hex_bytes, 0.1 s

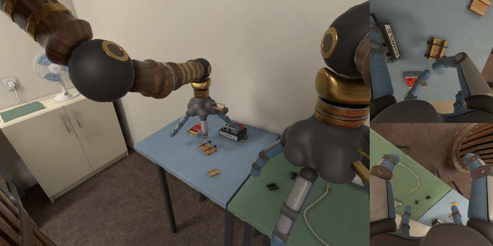R 204 330 235, 0 100 0, -64 0 77, 195, tips 0 -110 179, 109 0 179, 0 109 179, -109 0 179. L 40 466 690, 1 100 -1, 0 -1 -100, 13, tips 0 16 163, 146 0 158, 0 -16 163, -139 0 163. Camera 529, -5 50 86, 100 10 0

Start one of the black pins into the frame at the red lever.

8008008008008008000008008008008008008008008008008008008007FD89A7F5811808713EF480080080080080080080080080081180080E
